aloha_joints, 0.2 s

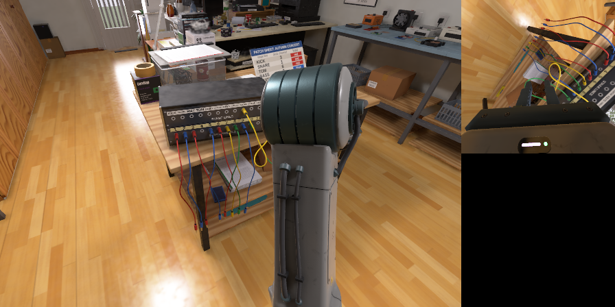R joints -8 23 -50 113 64 57 -48, 540 -170 824, 50 29 -82, 35 80 49, 26. Torso joints 293. Base. Head -11 39. Camera 7 134 1316, 76 -15 -63, -19 -98 0
[-0.147, 0.397, -0.869, 1.971, 1.119, 0.994, -0.840, 0.23, 0.293, 0.000, 0.000, 0.000, -0.190, 0.680]

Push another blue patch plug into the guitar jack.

[-0.083, 0.500, -0.813, 2.072, 1.280, 0.993, -0.827, 0.23, 0.292, 0.000, 0.000, 0.001, -0.190, 0.680]
